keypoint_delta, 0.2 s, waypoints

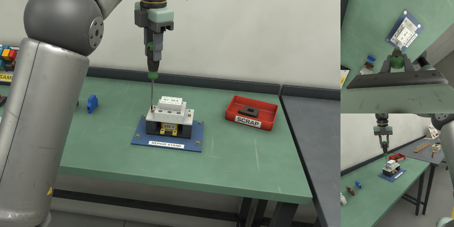R -34 292 747, 0 100 0, 56 0 -83, 31. Camera 535, 2 54 84, 100 -4 0

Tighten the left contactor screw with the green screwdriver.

R500502501494500482508500519
